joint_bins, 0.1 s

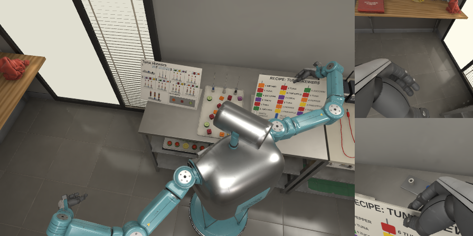R joints 101 106 -88 65 120 -79 18, 308 -656 247, 18 72 -67, 71 -57 -42, 0, tips 15 39 124, 21 50 125, 2 50 125. L joints 109 115 -68 70 102 -96 36, 218 684 340, 37 -64 -67, -52 -74 42, 36, tips 15 -21 125, 21 -72 126, 4 -72 125. Torso joints 352. Base. Camera -259 364 1433, 49 -20 -85, -46 -89 -6

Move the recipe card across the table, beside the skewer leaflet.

128 129 129 130 128 128 129 0 128 128 128 128 128 128 128 128 128 128 128 128 128 128 128 128 96 128 128 128 128 128 128 128 128 128 128 128 128 128
